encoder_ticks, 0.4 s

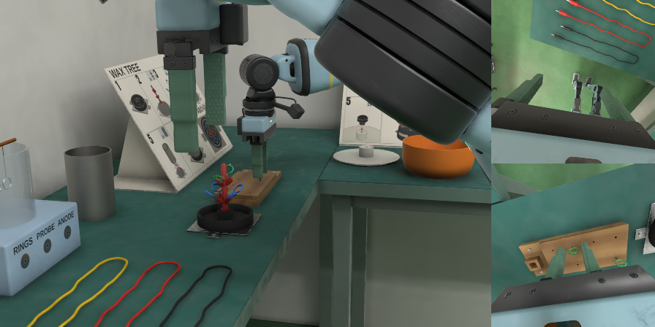R joints 138 69 -107 94 95 -86 -151, 516 -458 47, 0 0 -100, 10 100 0, 31. L joints 161 48 -95 100 119 -108 55, 459 259 292, 0 0 -100, 0 -100 0, 110. Torso joints 311. Base. Camera 309 859 416, 17 -95 -26, -98 -17 -2
3615,2835,831,3112,3127,1068,329,31,3877,2599,969,3186,3406,818,2677,110,311,0,0,2048

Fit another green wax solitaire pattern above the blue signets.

3615,2835,831,3113,3127,1068,330,27,3877,2599,969,3186,3406,818,2677,110,311,0,0,2048
